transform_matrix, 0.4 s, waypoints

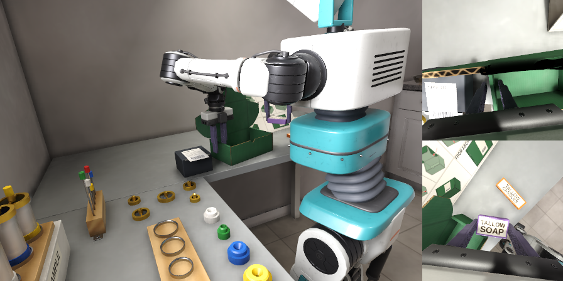R 419 -196 134, 6 -11 -99, -94 -35 -2, 85. L 495 88 56, 0 0 -100, -6 -100 0, 33. Base. Camera -322 711 441, 77 -55 -32, -60 -79 -9
right matrix: 0.341 -0.938 0.060 0.419 -0.932 -0.346 -0.110 -0.196 0.124 -0.018 -0.992 0.134; gripper: 0.085
left matrix: 0.998 -0.055 0.002 0.495 -0.055 -0.998 0.001 0.088 0.002 -0.001 -1.000 0.056; gripper: 0.033
base: 0.000 0.000 0.000

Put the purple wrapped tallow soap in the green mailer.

right matrix: 0.558 -0.825 0.089 0.435 -0.821 -0.564 -0.086 -0.148 0.121 -0.025 -0.992 0.137; gripper: 0.082
left matrix: 0.999 -0.054 0.000 0.495 -0.054 -0.999 -0.001 0.088 0.000 0.001 -1.000 0.057; gripper: 0.034
